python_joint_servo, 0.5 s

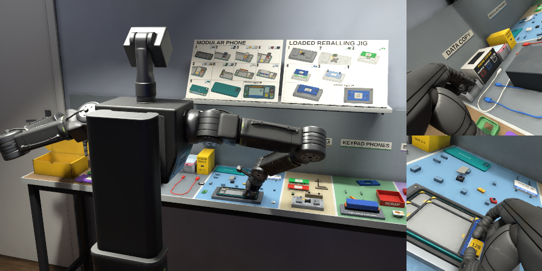R joints 59 79 -100 120 23 -24 87, 416 -260 21, 0 37 -93, 100 1 0, 7, tips 15 25 90, 15 52 92, 6 37 53, -8 36 47, -18 35 43. L joints 133 116 -131 108 115 -57 -44, 386 421 171, 15 -30 -94, -81 51 -29, 81, tips 13 10 103, 18 -89 104, 3 -89 105, -11 -90 102, -24 -88 86. Torso joints 770. Base. Camera -995 -499 667, 92 28 -26, 29 -96 0
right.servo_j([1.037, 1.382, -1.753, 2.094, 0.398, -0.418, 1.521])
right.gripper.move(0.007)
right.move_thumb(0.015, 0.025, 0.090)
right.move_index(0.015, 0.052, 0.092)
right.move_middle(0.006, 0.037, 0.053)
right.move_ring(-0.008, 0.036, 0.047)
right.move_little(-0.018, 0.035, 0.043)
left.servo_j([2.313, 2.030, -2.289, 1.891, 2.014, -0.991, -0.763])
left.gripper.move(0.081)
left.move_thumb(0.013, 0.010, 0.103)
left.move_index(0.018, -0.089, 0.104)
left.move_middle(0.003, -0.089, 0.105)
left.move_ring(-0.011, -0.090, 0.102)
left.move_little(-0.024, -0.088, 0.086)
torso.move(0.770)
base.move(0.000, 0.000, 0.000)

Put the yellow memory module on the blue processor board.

right.gripper.move(0.012)
right.move_thumb(0.015, 0.021, 0.090)
right.move_index(0.015, 0.056, 0.092)
right.move_middle(0.006, 0.036, 0.056)
right.move_ring(-0.008, 0.036, 0.048)
right.move_little(-0.018, 0.035, 0.044)
left.servo_j([2.313, 2.031, -2.288, 1.892, 2.014, -0.992, -0.762])
